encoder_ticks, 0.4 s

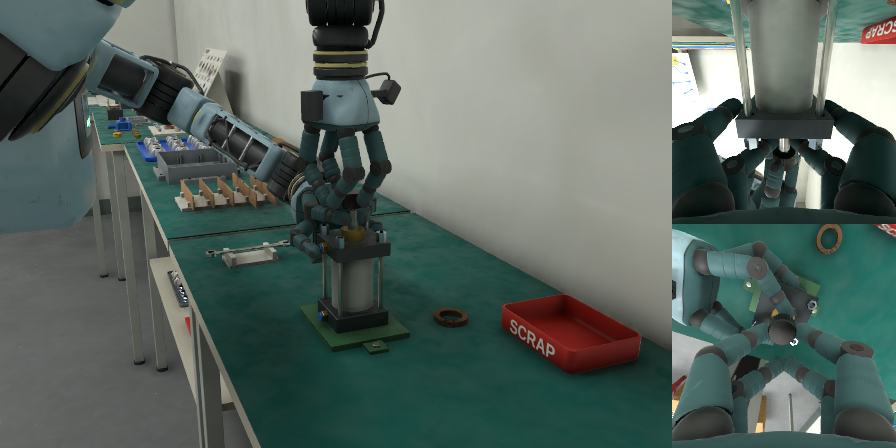R joints 137 13 -129 110 131 -58 136, 391 -36 170, 0 0 -100, 38 -93 0, 20, tips 18 -19 130, 19 17 130, -19 5 127, -19 -6 127. L joints 63 50 -96 105 0 33 -32, 408 -22 120, -1 -100 -7, 100 -1 0, 70, tips 18 39 131, 19 -47 132, -19 -10 131, -19 11 131. Torso joints 657. Base. Camera 120 -714 359, 35 89 -29, 93 -36 -1
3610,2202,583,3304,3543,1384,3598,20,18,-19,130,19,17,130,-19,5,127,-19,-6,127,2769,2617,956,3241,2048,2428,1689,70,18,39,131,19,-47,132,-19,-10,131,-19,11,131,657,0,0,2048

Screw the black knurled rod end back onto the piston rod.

3610,2200,583,3304,3543,1385,3601,32,18,-27,131,19,24,130,-19,18,129,-19,-18,128,2764,2621,959,3243,2051,2428,1685,55,18,10,124,19,-1,122,-19,25,106,-19,-25,106,657,0,0,2048
